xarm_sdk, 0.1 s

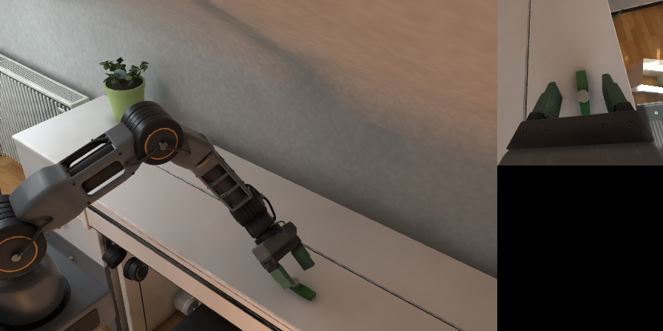R 531 -308 831, 0 -79 -61, -100 0 0, 68. Camera -235 -812 1761, 63 53 -57, 64 -76 0
arm.set_servo_cartesian([531.0, -307.9, 830.7, 179.7, -52.2, -89.8])
arm.set_gripper_position(612)

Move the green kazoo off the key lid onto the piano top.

arm.set_servo_cartesian([530.6, -313.6, 813.7, 180.1, -52.4, -90.1])
arm.set_gripper_position(562)
